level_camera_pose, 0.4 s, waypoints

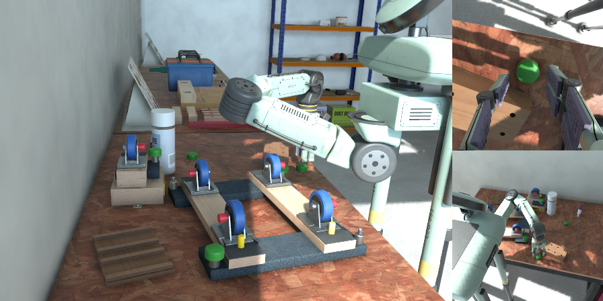R 272 453 1373, 0 100 0, 30 0 -95, 52. Base. Camera 513, 1 31 95, 100 -3 0
R568613593500600500530500405052 B500500500

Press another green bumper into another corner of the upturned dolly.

R568622593500600500530500405052
